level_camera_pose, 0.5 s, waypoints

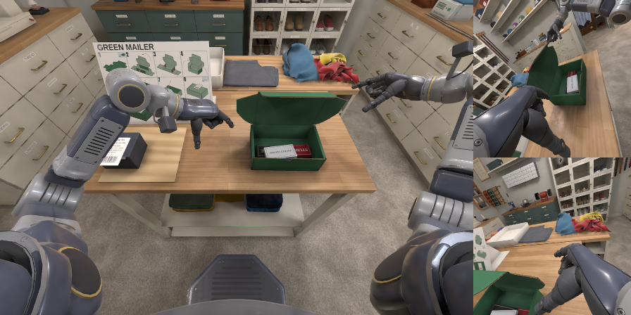R 384 335 473, -78 62 8, 12 3 99, 72, tips 15 -12 123, 15 106 124, 6 44 74, -10 41 66, -22 39 59. L -64 380 355, 20 98 3, -83 18 -53, 72, tips 15 12 123, 15 -105 123, 6 -44 74, -10 -40 66, -22 -39 60. Base. Head 0 54. Camera 543, 0 81 58, 100 0 0
R596584368422562508512503599072t500500500i500500500m500500500r500500500l500500500 L484595339520598503417518447072t500500500i500500500m500500500r500500500l500500500 B500500500 E500500

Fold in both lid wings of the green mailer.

R594585368422562508512503599048t500517500i500481496 L485593344533594497431522431046t500484500i500525486 E499500
